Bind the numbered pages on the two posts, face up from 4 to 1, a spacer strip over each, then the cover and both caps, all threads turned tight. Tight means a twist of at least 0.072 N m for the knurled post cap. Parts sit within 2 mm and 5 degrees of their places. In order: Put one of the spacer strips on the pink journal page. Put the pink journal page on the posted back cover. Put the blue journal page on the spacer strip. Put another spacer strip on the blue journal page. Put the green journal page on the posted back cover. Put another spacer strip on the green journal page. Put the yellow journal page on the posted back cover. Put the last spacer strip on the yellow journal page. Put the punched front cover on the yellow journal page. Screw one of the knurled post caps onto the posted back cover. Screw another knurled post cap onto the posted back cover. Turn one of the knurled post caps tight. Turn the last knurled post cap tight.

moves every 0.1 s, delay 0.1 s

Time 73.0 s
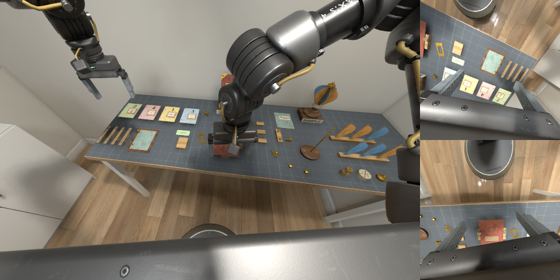C552 R515601313500600500400500494110e569502320 L414577358500600500400500494110e393499299

hold
B499500505
B496500517
L499500499 B492500535
B488499551
R497499498 L496499497 B485499563
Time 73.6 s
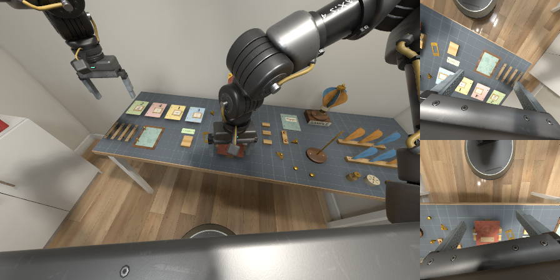C552 R514601313500600500400500494110e569502319 L413577358500600500400500494110e392499298

R497499498 L497499497 B483499568
L499499498 B483499568
B484499565
B486499556
B489500543
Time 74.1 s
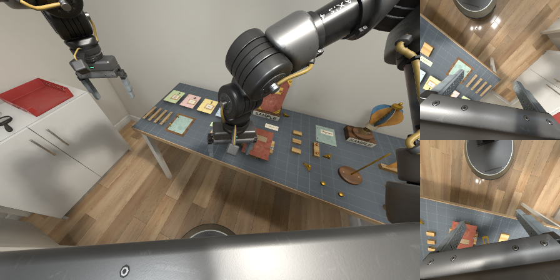C552 R514601313500600500400500494110e569502320 L413577358500600500400500494110e392499299

L501500501 B493500526
R502500501 L503500502 B499500512
B505500512
B512500525
B518501543
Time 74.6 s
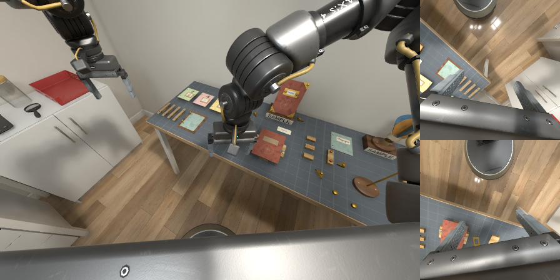C552 R514601313500600500400500494110e568502320 L413576358500600500400500494110e392499299

L495502500 B524501557
R495500500 B528502565
L497501500 B530502570
B531502571
B529502566
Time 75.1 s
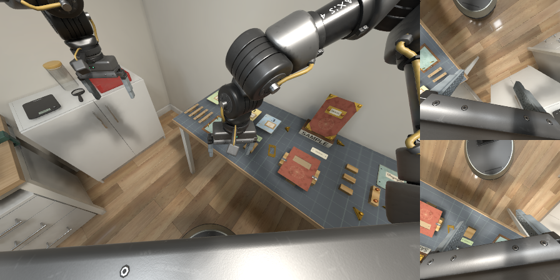C552 R514601313500600500400500494110e569502319 L413577358500600500400500494110e392499299

B526501559
B521501549
B514501534
L502498498 B507500518
R503499498 L504498498 B506500502
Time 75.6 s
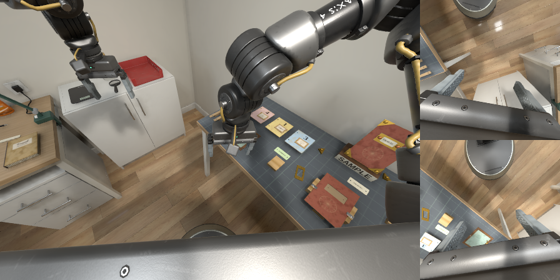C552 R515601313500600500400500494110e570501319 L413577357500600500400500494110e393499298

B514500491
B527500482
B539499475
R500503506 L500504508 B549499469
B558498465
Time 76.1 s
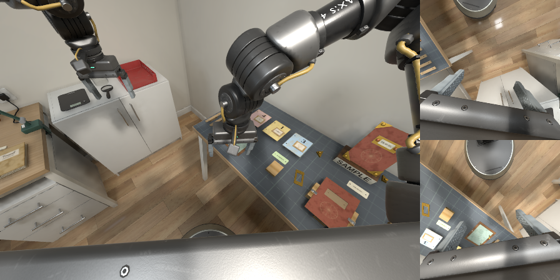C552 R515601313500600500400500494110e570502320 L414577358500600500400500494110e393499299

B563498463
B565498461
B565498462
B562498462
B557498465
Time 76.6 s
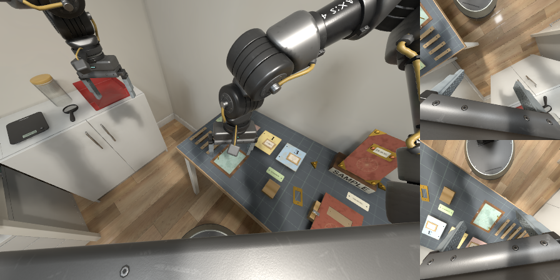C552 R515601313500600500400500494110e569502319 L414577358500600500400500494110e393499299

B548499471
B538499478
B526499484
R499498497 L499498496 B512500492
hold
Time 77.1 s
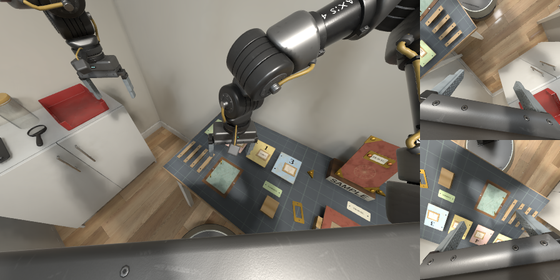C552 R515601313500600499400500494110e569501318 L414577358500600500400500494110e393499298

hold
hold
L500501501
hold
L500501501
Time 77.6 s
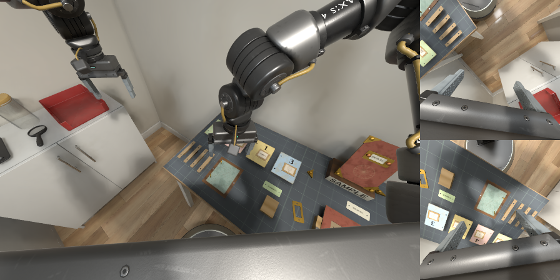C552 R515601313500600500400500494110e569501319 L414577358500600500400500494110e393499299

hold
hold
hold
hold
R503506508500511500500 L508506498500507500460
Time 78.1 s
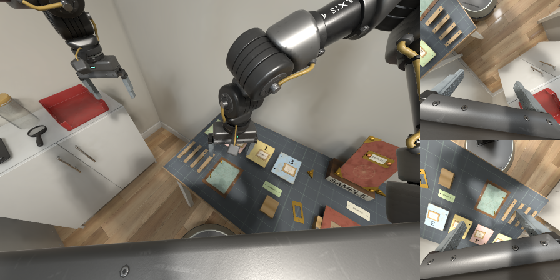C552 R515601313500600500400500494110e569501320 L414577358500600500400500494110e393499299

R506511514500522500500 L517513494500516500460
R509516520500533500500 L527522490500528500460
R511518522500539500500 L534527489500537500460
R510518523500543500500 L536528489500543500460e509504508
R509517521500544500500 L535527488500545500461e509508510
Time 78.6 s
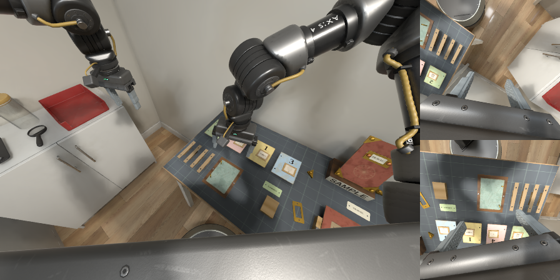C552 R518608322500600499411500546110e573509324 L426587354500600500409500541055e394501302

R508515519501543500500 L532525488500545500500e508511512
R509514518501544500500 L531524489500545499500e509512512
R508513518500543500500 L529523490500545499500e513507511
R508514517500543500500 L528523490500545500500e516505510
R507514517500543500500 L528522490500545500500e518504510
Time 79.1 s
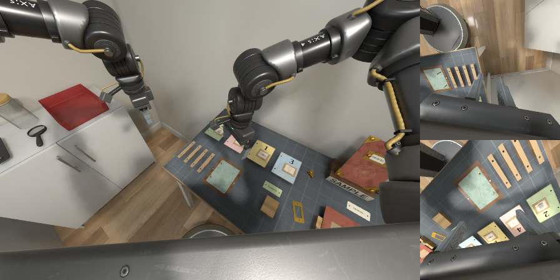C552 R522615331500600500465500594110e577517326 L441599348500600500463500593030e400505307

R507514516500544500500 L527522490500546500500
R507512517500543500500 L526521491500545500500
R507512516501543499500e504512504 L526521491500545500500
R507513517501543499500e503512503 L527521491500545500500e518513513
R507513516500543500500e504513503 L527521491500545500500
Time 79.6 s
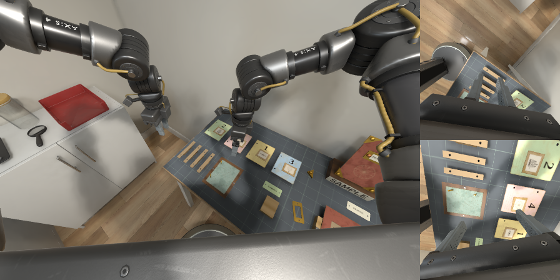C552 R526621339500600500538500593110e579524329 L454610344500600500538500592030e410509313

R507513517500544500500 L527521490500545499500
R507513517500544500500 L527521491500545500500
R507514516501543500500 L528522490500545500500
R508514517501543500500 L529523490500546500500
R508514518500543500500 L529523490500545500500
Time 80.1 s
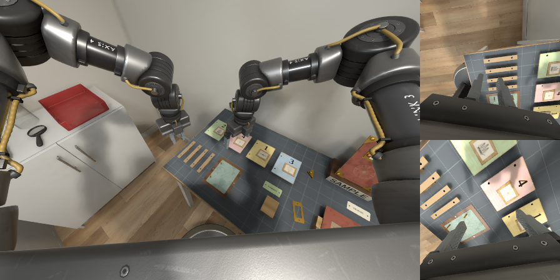C552 R529628348500600500590500543110e582533330 L468620339500600500592500539030e422514318

R508514518500544500500 L530524490500545500500e526518510
R508515519500543500500 L531525489500545500500
R508516520501543500500 L533527488500545499500
R509519521500544499500 L536529488500544499500
R510520522500542499500e498518502 L537530488500541499500
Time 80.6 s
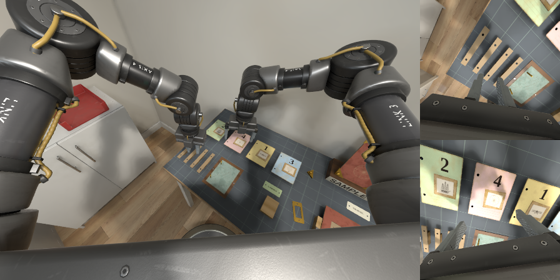C552 R534636357500600500595500470110e583543332 L484634334500600500594500465030e438524322

R509519521500532500500 L531527489500529500500e529525504
R508517518501522500500 L522521492500517500500e519524504
R504510510501511500500 L511511496
hold
L501500499
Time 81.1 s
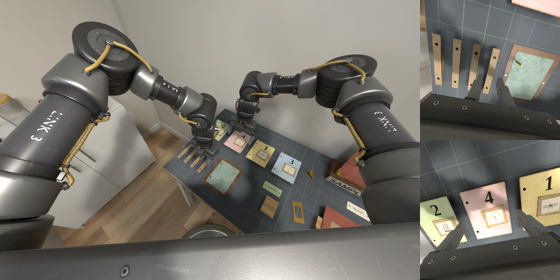C552 R536643364500600500579500439110e581548332 L494642331500600499580500440030e447532323

R500499500
hold
hold
hold
L499500500
hold
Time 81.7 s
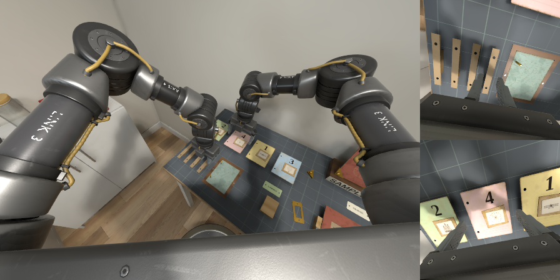C552 R536643364500600500580500440110e581548332 L494642330500600499580500440030e447532323

hold
hold
R499509500 L500509501e497513503
R498517500 L501518502501501500500e498522504
R499519500 L500519501e498523504
R499513501500499500500 L500513501e500514502
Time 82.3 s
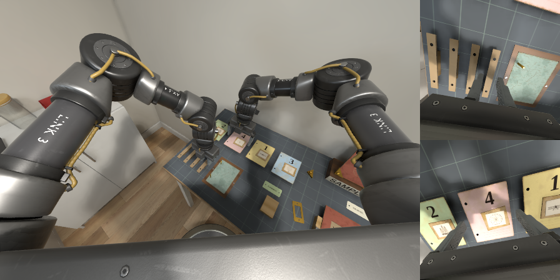C552 R536647364500600500580500440110e580551332 L494647331500600500580500439030e446538324

R500506501 L500506500e500506501
hold
hold
hold
R500500500500500500486 L500500500500500500482
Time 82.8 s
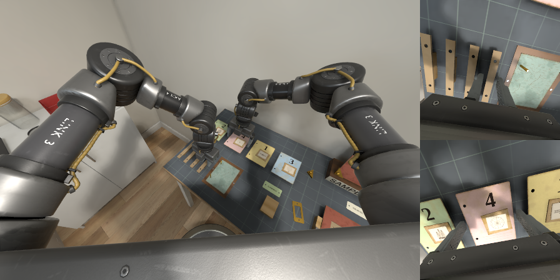C552 R536649365500600500580500440110e580552333 L494649331500600500580500439030e446540325

hold
hold
hold
R500496499 L500497500
R500491500 L500492500
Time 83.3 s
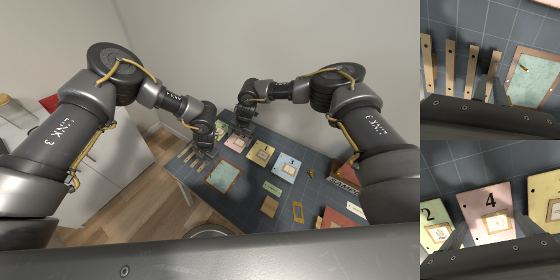C552 R536649365500600500580500440099e580552332 L494649331500600500580500439015e446540324

R498483495 L498485502
R495477486 L494478506
R490479471 L486478515
R485487456 L475483526
R481496446 L468490534499499500500
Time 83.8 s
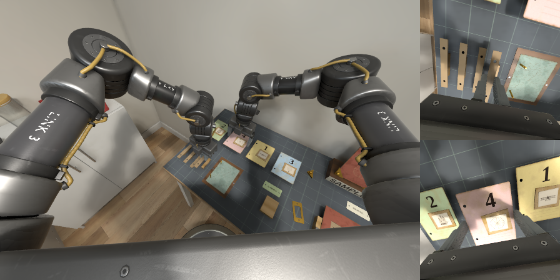C552 R533641355500600501580501440099e583547332 L489640336500600500579500439015e441533324

R479499443e494491501 L467494535
R479500442e485491502 L473497529
R480500441e481495503 L480498522501500500500
R482502442 L487499514
R483503447499500500500
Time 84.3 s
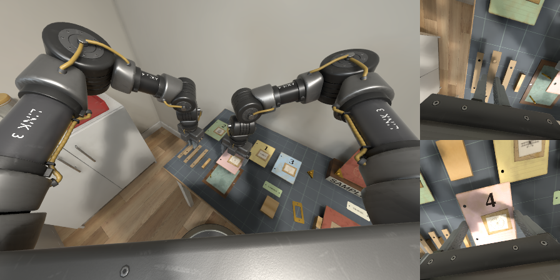C552 R523641327500600501580500440099e578546333 L477639349500600500580500440015e433533324

R486504456
R488504467
R492503479
hold
hold
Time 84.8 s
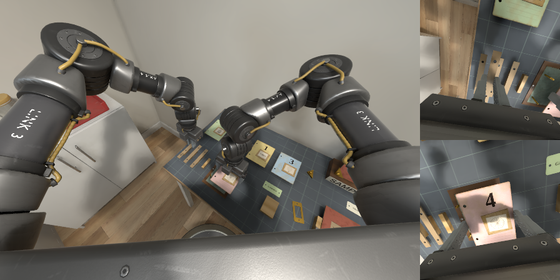C552 R518643312500600500580500440099e569549334 L476639350500600500580500440015e433533324

hold
hold
R500500500
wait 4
R494500504
R489501508
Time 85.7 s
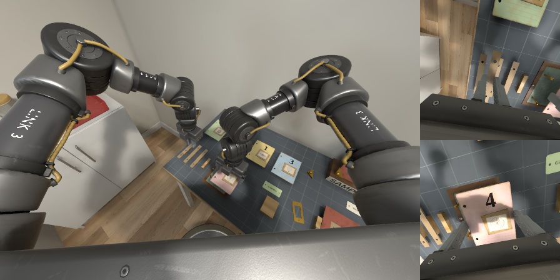C552 R518643313500600500580500440099e568549334 L476639350500600500580500440015e432533324

R487502510
R490503508
R494504505
R497505502
R499506501
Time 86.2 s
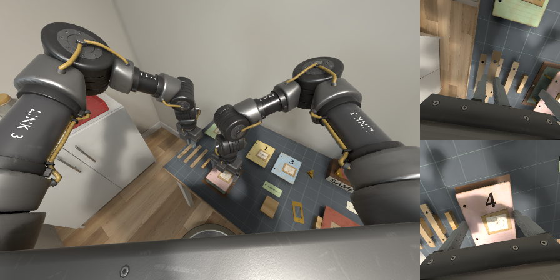C552 R514644316500600500580500440099e565550334 L476639350500600500580500440015e433533324

R500507500
R500506500
R500505500
R500503499
R500503498
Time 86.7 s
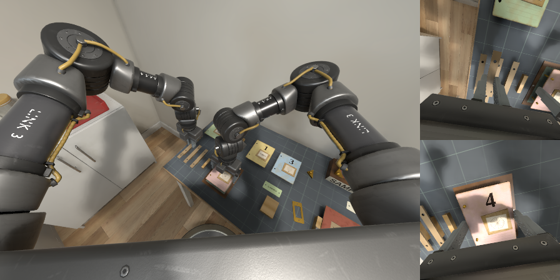C552 R514647316500600500580500440099e565552334 L476639350500600500580500440015e432533324

R500506498
R500510500
R500512501
R500510501500500500511
R500506500
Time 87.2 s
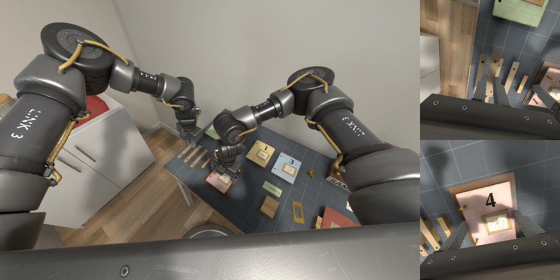C552 R514651316500600499580500440099e565556334 L476639350500600500580500440015e432533324

hold
hold
R500499500
R500495500e497493500 L503500497
R501488500 L506500494
R504477500 L509500491
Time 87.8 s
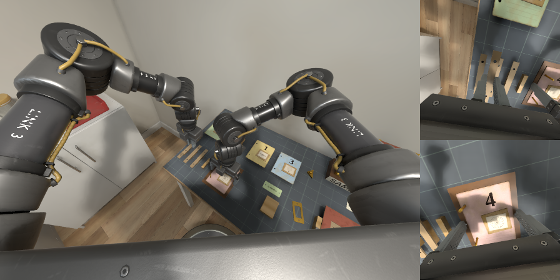C552 R514651316500600500580500440110e565554334 L477639349500600500580500440015e433533324

R510470501 L510501489
R528476504 L513501487
R546488506 L515501485
R558497507 L518501483
R560499507e563494486 L520502481
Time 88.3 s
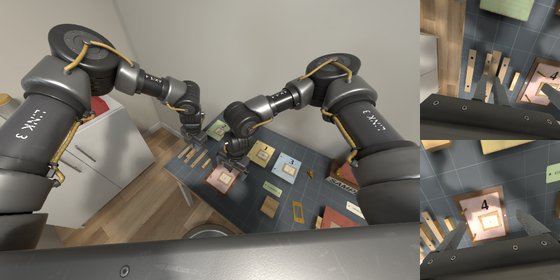C552 R526641318500600500580500440110e583547332 L483640343500600500580500440015e437533324

R559500506 L521502480
R557499506 L521502479
R558500506 L520502479
R558500507 L519503480
R559500507 L518503481499500500500
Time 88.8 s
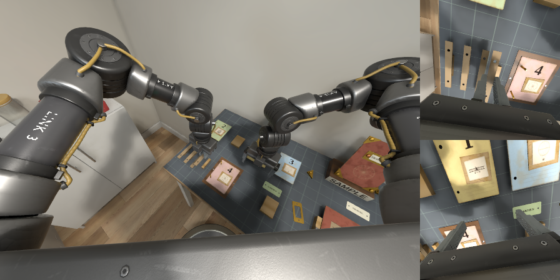C552 R555641321500600500580500440110e612546320 L493641334500600500580500440015e445535324

R558500507e551497463 L517503483
R556501507e544498463 L514502486
R552502507e539501464 L511502489
R542504505500501500500e528504471 L509502491
R530506503e517503481 L507503493
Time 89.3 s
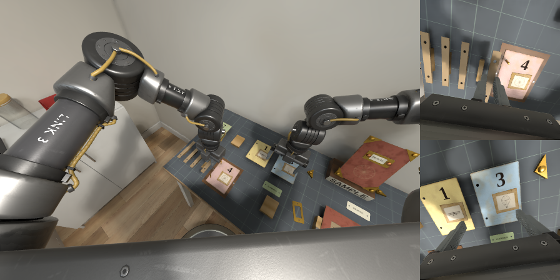C552 R582641325500600500580500440110e633546303 L500641326500600500580500440015e450536323

R516504502e509501490 L504502495
R505501501
hold
hold
hold
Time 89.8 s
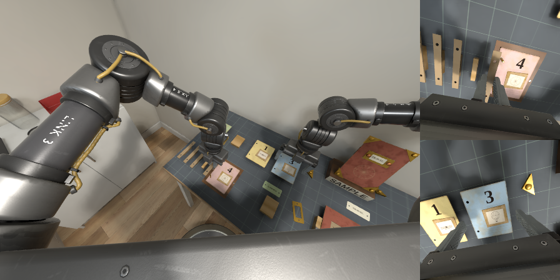C552 R588643325500600500580500440110e636546300 L502642325500600500580500440015e452537323

hold
hold
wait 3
R500509501 L504500497
R500517501 L508501494
R500518501500499499500 L510502493
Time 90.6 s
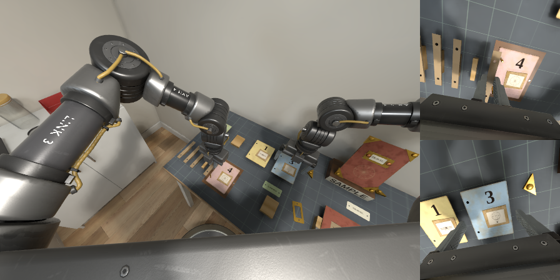C552 R588646326500600499580500440110e635548301 L503642324500600500580500440015e453537323

R500512500 L508503495
R500506500 L505503496
R500502499500500500486 L502504498
L500505499
L500507501
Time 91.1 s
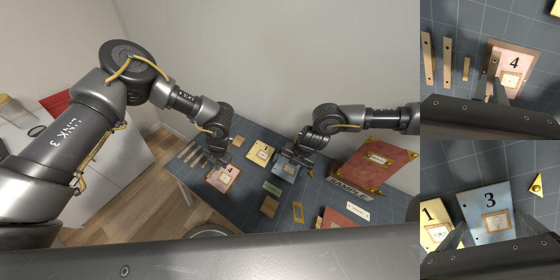C552 R588649326501600500580499440100e634550302 L505644322500600499580500440015e455539323

L500506501
L500505501
L500503499501500500500
R500499500 L500503497
R500495500 L500506497
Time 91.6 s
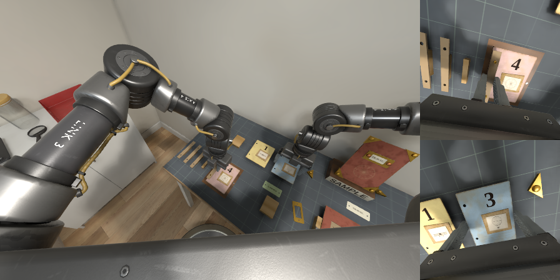C552 R588649326501600500580499440099e634550302 L505647322500600500580500440015e456541323

R499489500 L500510500
R494483499 L499512501
R487480498 L499510501500500500510e497512502
R475483496 Le498510501
R464489493500500500500 L500502500
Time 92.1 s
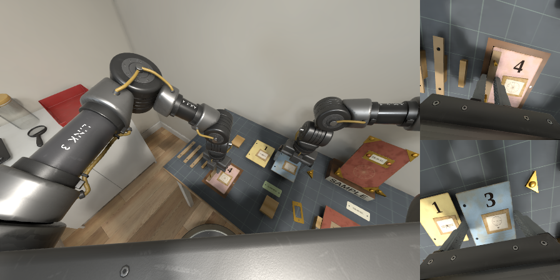C552 R583642325500600500580500440099e633546304 L505651322500600500580500440026e455545323

R455494492
R452498491e462497533 L500499500
R450500491e457497534 L500495500
R450500490 L499490500
R450500490 L498480501
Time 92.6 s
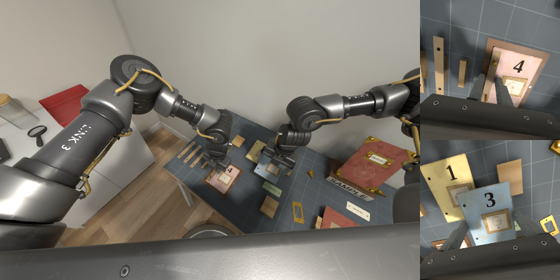C552 R560641321501600500580499440099e614545319 L505650322500600500580500440026e455544323

R450500490 L495473503500500500505
R449500491 L482479513
R450500491 L468490523
R450500491e446499518 L459499529
R452501491 L460502529
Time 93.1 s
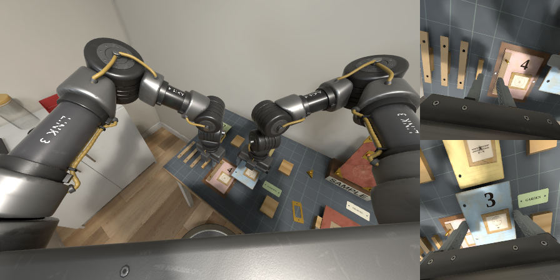C552 R536641316501600500580499440099e588546331 L495642330500600500580500440031e444538324

R457502492 L469502523
R463504492 L478501516
R471504495 L489500508
R479503496
R489502498
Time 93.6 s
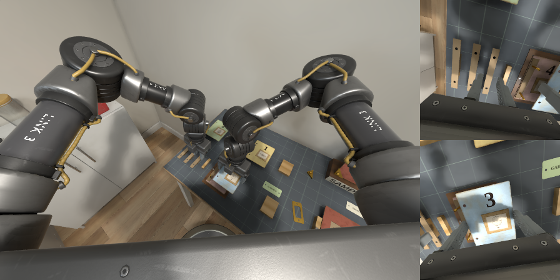C552 R519643313501600500580499440099e569549334 L485643337500600500580500440031e436538325

hold
R500500500
hold
L500500500
hold
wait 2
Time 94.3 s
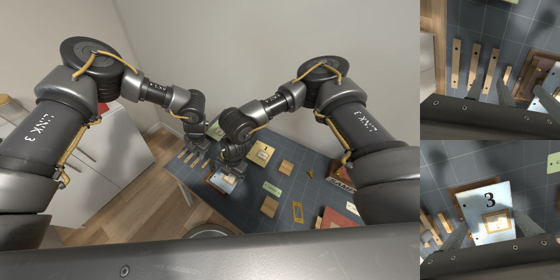C552 R518643313500600500580500440099e568549334 L485643337500600500580500440031e436538325

R495500504
R490501507
R488502508
R490502506
R494503504
R497504502
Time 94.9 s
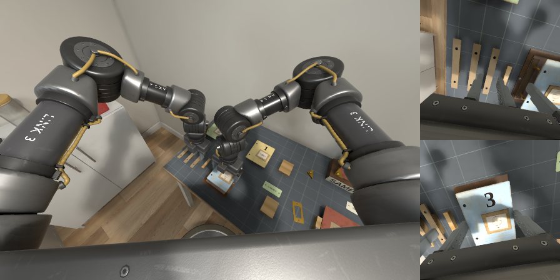C552 R514644315501600500580499440099e565550334 L485643337500600500580500440031e436538325

R499506501
R500506500
R500506500
R500505500 L500501500
R500503499 L500509501
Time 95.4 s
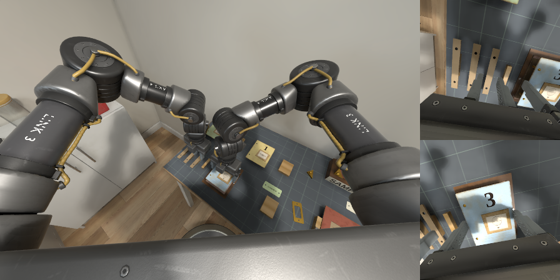C552 R513647316500600500580499440099e565552334 L485643337500600500580500440031e436538325

R500503498 L501517501
R500506498 L501517501
R500509500 L501512501
R500509500
R500508501 L500502499
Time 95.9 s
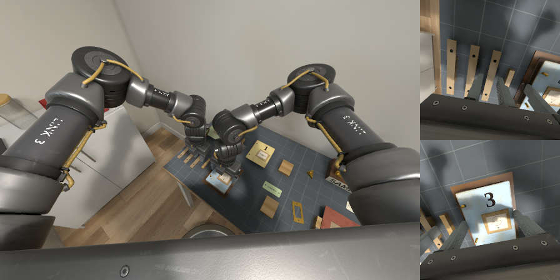C552 R513650315501600500580499440099e564555334 L485649337500600500580500440031e438543326

hold
hold
R500500500
R500500500500500500511 L500500500499500500482
hold
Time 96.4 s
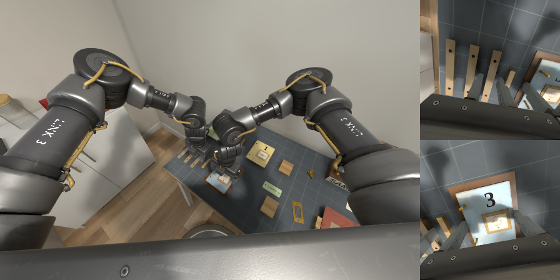C552 R513651316500600500580499440099e564556334 L485649337500600500580500440027e437543326

hold
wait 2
L500500500500500500496
R500497500
R500492500
R502483502e503483501 L500499500
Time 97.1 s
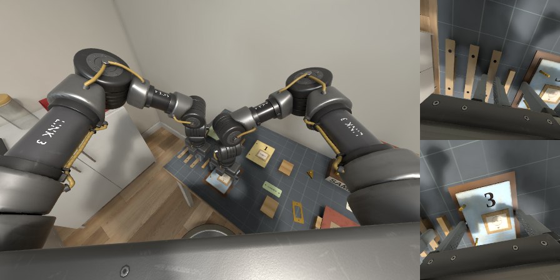C552 R513651316500600500580499440110e564555334 L485649337500600499580500440015e438543326

R504474505e507476500 L500496500
R512474515e518475499 L500494500
R523484530e531485497 L500492500
R533495542e541491495 L502491499e501489499
R536499548 L504488498e500489499
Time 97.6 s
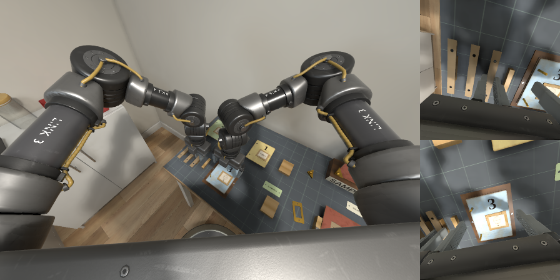C552 R520640324501600500580500440110e575545333 L486646337500600500580500440015e437540326

R536500549 L506487496e502489499
R533500548 L507488494e503493499
R527500550 L510491491e509492498
R520499554501501500500 L516494487e514495498
R506500556 L519497485
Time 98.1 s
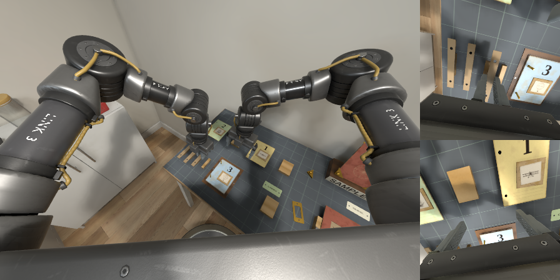C552 R535641348500600499580499440110e586544331 L489641335500600500580500440015e441536325

R490500555 L519499485
R473500549 L517501487
R460499544 L516502486
R454500538 L515502488
R454503534 L513502489
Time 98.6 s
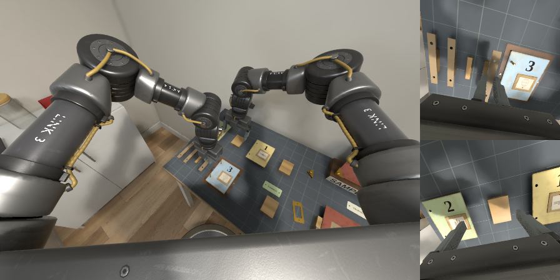C552 R526640373500600499580500440110e563547334 L498641328500600499580500440015e448537324

R460504528 L510502492
R468506521 L508502493
R479505513 L506501495
R489503506
hold
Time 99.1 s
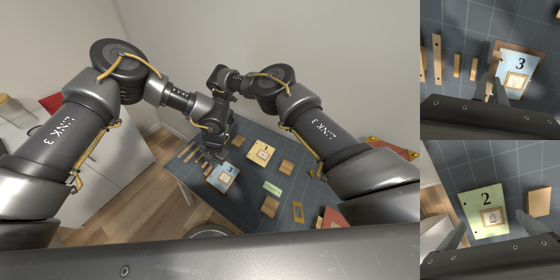C552 R511642384500600500580500440110e538554330 L503642324500600499580500440015e452538323

hold
hold
hold
hold
R500500500
hold
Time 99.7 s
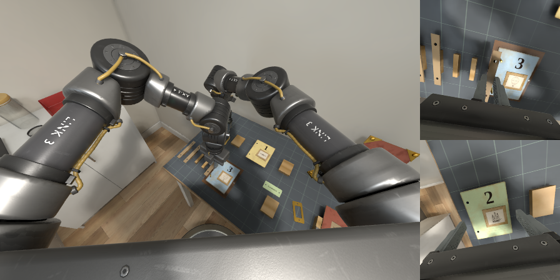C552 R510643384500600500580500440110e538554330 L503642324500600499580500440015e451538323

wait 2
R499509500 L503500497
R499517501 L506501495
R499518501 L508502494501500500500
R500512501 L507503496
R500506500 L504504497
